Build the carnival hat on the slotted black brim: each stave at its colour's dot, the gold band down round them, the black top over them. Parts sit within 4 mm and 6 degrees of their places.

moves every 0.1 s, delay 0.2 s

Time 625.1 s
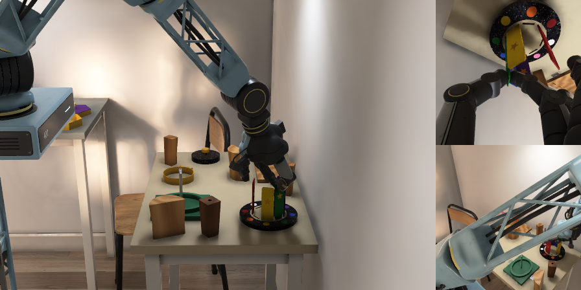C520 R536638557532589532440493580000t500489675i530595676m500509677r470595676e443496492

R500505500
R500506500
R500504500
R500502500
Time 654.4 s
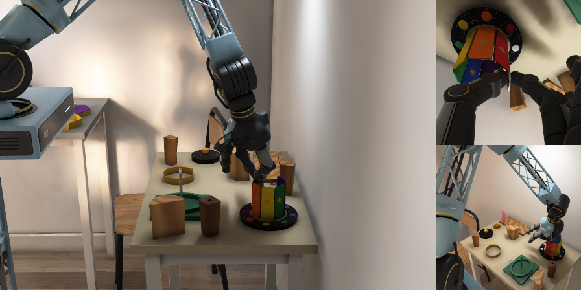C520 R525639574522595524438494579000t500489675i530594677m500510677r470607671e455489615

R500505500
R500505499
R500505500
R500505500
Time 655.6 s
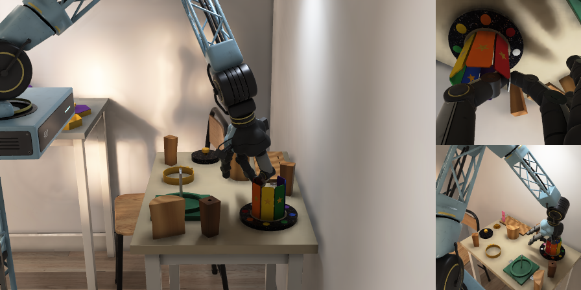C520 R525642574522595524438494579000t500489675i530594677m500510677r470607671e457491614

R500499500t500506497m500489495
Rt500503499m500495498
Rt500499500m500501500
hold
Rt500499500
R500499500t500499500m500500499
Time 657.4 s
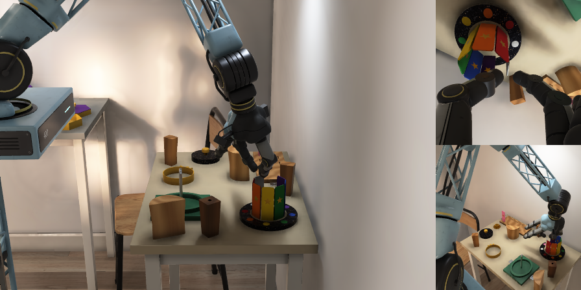C520 R525634574522595524438494579014t500480676i530622660m500517678r470621660e452485613

R501493518501494499500t500498500r500501499e493497506
R503493531501491499500i500502498e490497510
R504494542501488499500e489497513
R504497549502486499500e490499513
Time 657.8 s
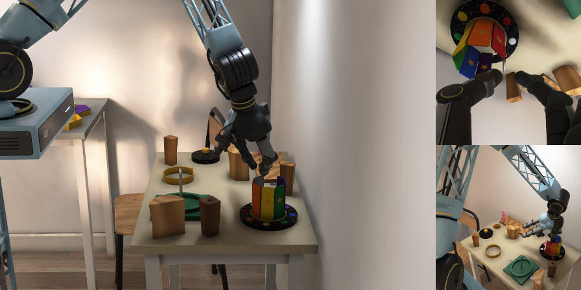C520 R525632579521594526434494575018t500478676i530625657m500520678r470624657e449484615

R504498552502485499500e491500513
R504499554502485499500e492502513
R504498555503485498500e493502513
R504500554503485499500e495505513
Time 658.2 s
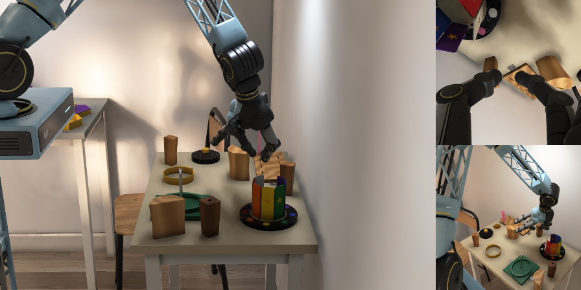C520 R527631599517593531421494561019t500478676i530625657m500520678r470624657e446484621

R504500554503485499500e497506513
R505500554503485499500e498508513
R505500554503485499500
R504501554503485499500
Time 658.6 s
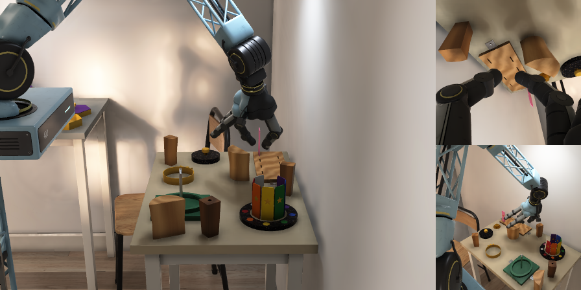C520 R529631621511592537410493543019t500478676i530625657m500520678r470624657e444487627

R505501554503485499500
R504501554503485500500e502514515
R505501554503485500500e503517516
R504502553503485500500e504517514
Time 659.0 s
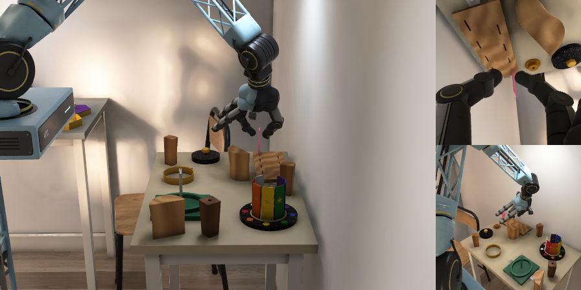C520 R530631643503591542403493522019t500478676i530625657m500520678r470624657e444491632

R504501549503486500500e505517512
R504501540502489500500
R503501531502492500500
R502500517
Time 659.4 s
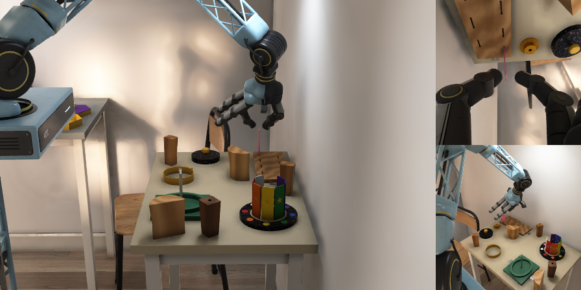C520 R532631664494589544400492502019t500478676i530625657m500520678r470624657e446498638

R500499505501498500500
hold
hold
hold
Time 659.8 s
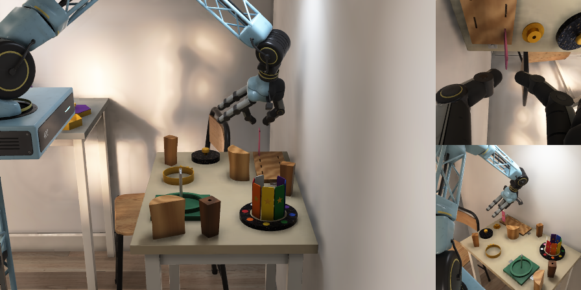C520 R532632670491589545400492496019t500478676i530625657m500520678r470624657e447500638

R501506499
R502513499500499499500
R502517499
R501515500t500502500m500499500
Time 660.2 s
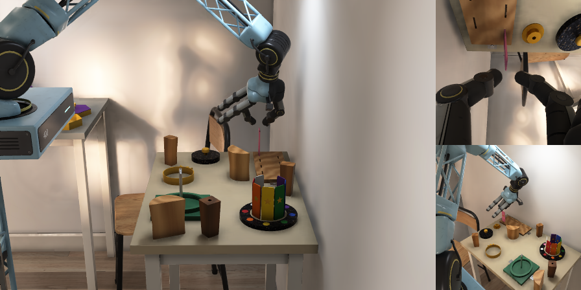C520 R533634670491589545400492496019t500478676i530625657m500520678r470624657e448501638

R500512499t500505500m500496500
R501510499t500505500
Rt500505500m500496500
R500501500t500505500m500495500
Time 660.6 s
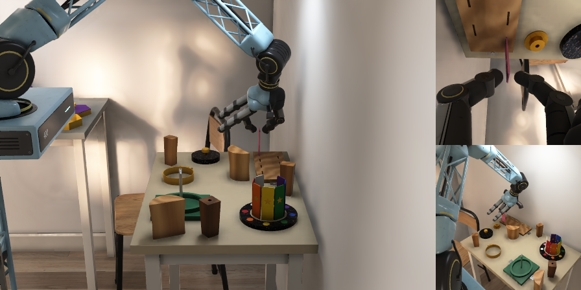C520 R533640670491589545400493495013t500481676i530625657m500518678r470624657e450504639

Rt500505500
R499500500t500505500m500495500
Rt500505500m500495500
Rt500505500m500495500
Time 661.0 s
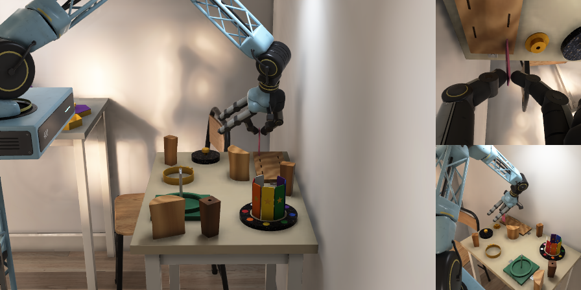C520 R533640670492589545400493495003t500487676i530625657m500513678r470624657e450504639

Rt500502499m500498499
Rt500505497i500496503m500492496r500496503
Rt500509495i500493506m500486493r500493506
Rt500510495i500493506m500484492r500492506
Ri500492506r500492506
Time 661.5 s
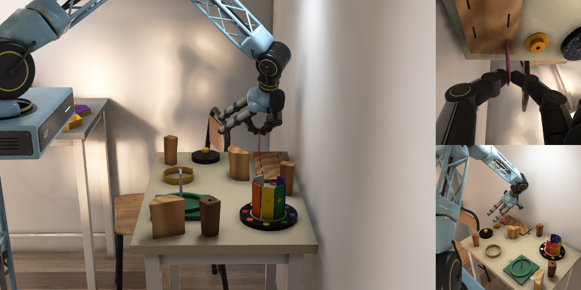C520 R533640670492589545400493495000t500489676i530623659m500511678r470622659e450504639

R500498500i500492506m500485493r500492506
R500494500i500492506r500492505
R500488500i500492505r500492505
R500484499i500492505r500492505
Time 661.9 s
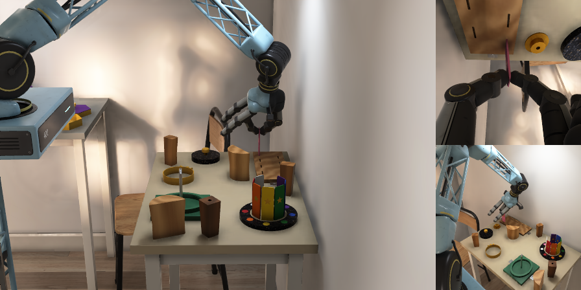C520 R533640670492589545400493495000t500490675i530613666m500510677r470613666e450504639

R500483493501504500500i500492505r500492505e493489497
R500485484502509499500i500492505r500492505
R499486474503514498500i500493504r500491504
R498488468504517498500
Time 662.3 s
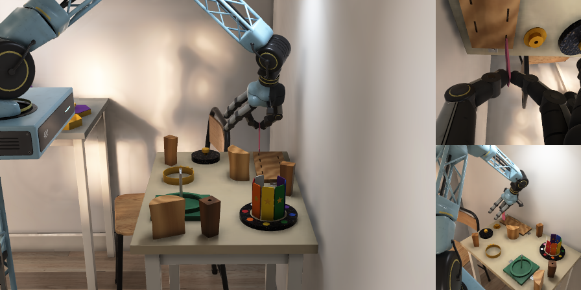C520 R533634668493589546400493499000t500490675i530604672m500510677r470603672e447499637

R498489464504519498500r500495502
R498490463504520499500e492478484
R498490463503520499500
R499491463503519499500
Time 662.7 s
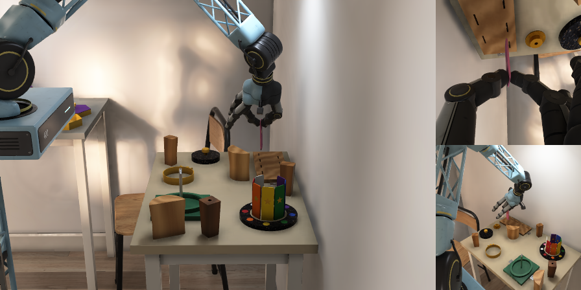C520 R533629655508586551403496522000t500490675i530599675m500510677r470595675e444489630

R499491463503519500500
R499491462503519500500e493484486
R499492463502520501500e492486488
R498492464502519501500e492487488
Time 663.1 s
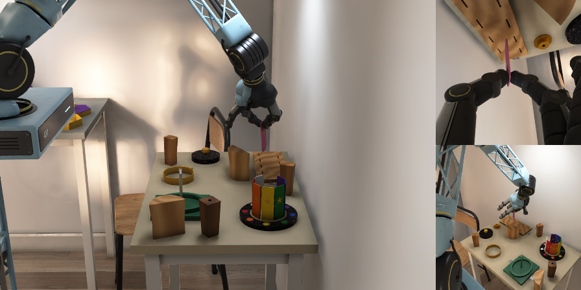C520 R533625640522583551412494548000t500490675i530599675m500510677r470595676e441481623

R499492463502519501500e493487488
R499491463502519501500e492487489
R499492463501520502500e492488490
R499492464501520503500e491489490
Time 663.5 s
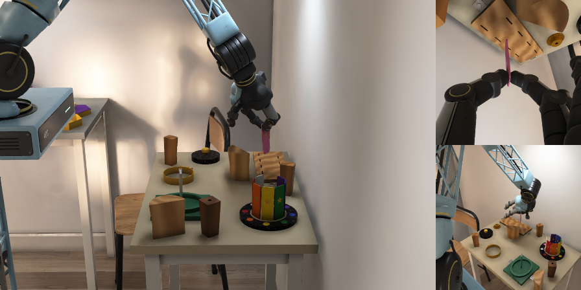C520 R532622625535582546428491569000t500490675i530599675m500510677r470595676e438476618

R499492463500520503500e492489491
R500492464499520503500e491490492
R499494470499516503500e493492494
R500496481499511502500
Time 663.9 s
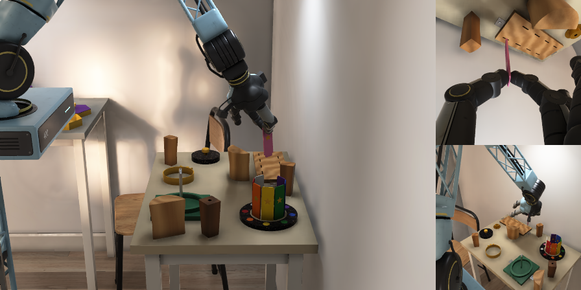C520 R532619610543583536451488586000t500490675i530599675m500510677r470595676e434472615

R500497489499506501500
R500499492499505501500
R500499492500504501500e500495489
R500499492500504500500e500492483
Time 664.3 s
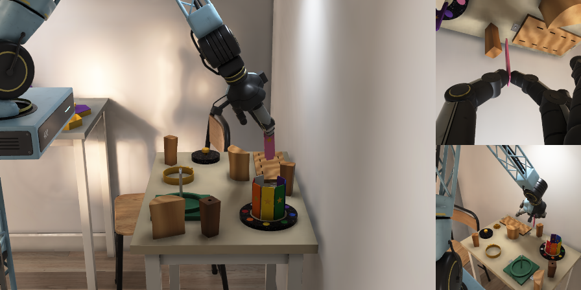C520 R532617603546584529464488593000t500490675i530599675m500510677r470595676e433470613

R500499491500505501500e501489472
R499499492500505501500e502486463
R500498492500504501500e502485456
R500498491499504501500i500498500e502487457
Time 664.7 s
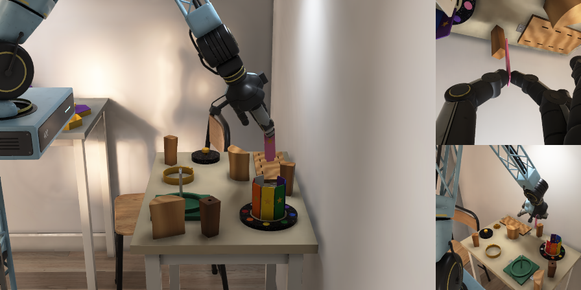C520 R532617599547585526471487595000t500490675i530599675m500510677r470595676e433466603

R499498493499504501500e502490459
R500498494500504501500e502492462
R500497493500504501500i500498501e502494463
R500498492500503501500e502496464
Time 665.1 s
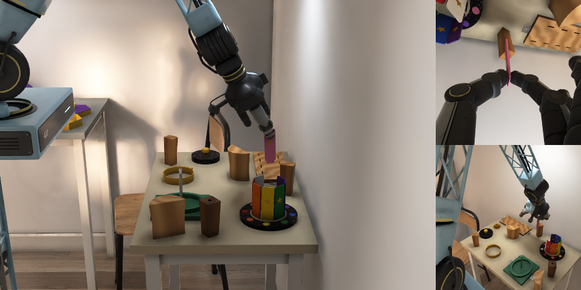C520 R532616596547585522477488596000t500490675i530596675m500510677r470595676e434462587

R499498493500503501500e502497465
R500498493500504501500e502498467
R500499493500504501500e502499470
R500499493500503501500e501500472
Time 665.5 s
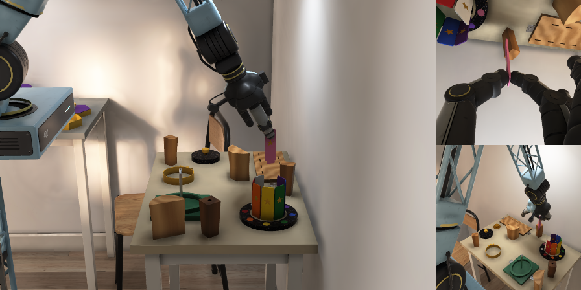C520 R532615593547586519482488598000t500490675i530595676m500510677r470595676e435460573

R499499493500503501500e500501473
R500497490499505501500e500501471
R500497488499507501500e499501471
R500497486499508502500e498500478
